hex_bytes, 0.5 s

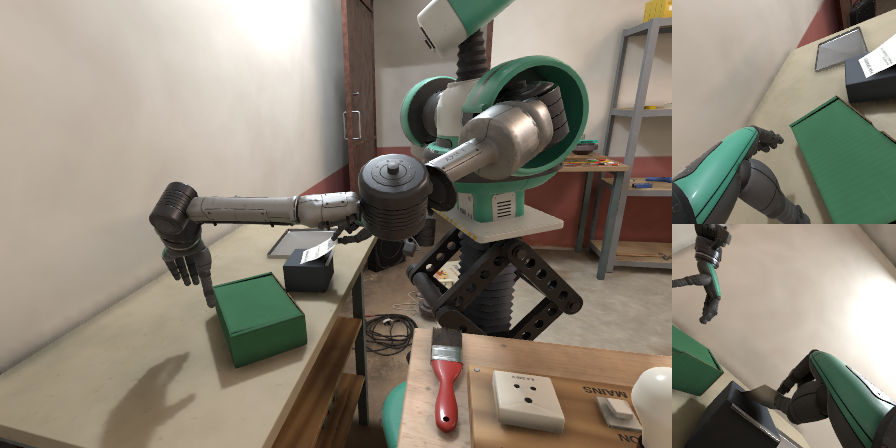R -17 325 882, -80 54 26, -55 -83 4, 0, tips 15 40 124, 17 51 125, 6 45 62, -10 43 56, -22 42 51. L -277 326 640, 7 100 4, 47 0 -88, 96, tips 15 12 123, 21 -106 124, 4 -106 125, -12 -107 122, -28 -104 102. Base. Camera 456, -2 31 95, 100 6 0

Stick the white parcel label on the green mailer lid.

B86ADE8A97E2A5E62DFFF800800800800800800800800800800800800800800800800800800800800800000800800800800800800800800800800800800800800800800800800
